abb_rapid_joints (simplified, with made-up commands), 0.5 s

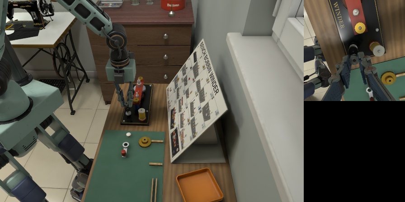R joints -43 21 -4 120 3 39 104, 340 264 903, -1 1 -100, 92 39 0, 18. Torso joints 334. Base. Camera 766 -279 1512, -37 65 -67, 89 46 -4
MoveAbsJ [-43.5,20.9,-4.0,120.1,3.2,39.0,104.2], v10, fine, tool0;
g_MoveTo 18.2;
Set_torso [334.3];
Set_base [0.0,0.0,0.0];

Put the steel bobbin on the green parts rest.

MoveAbsJ [-33.2,22.2,-5.4,130.2,4.8,27.6,91.1], v300, fine, tool0;
g_MoveTo 0.0;
Set_base [-0.2,0.0,0.0];
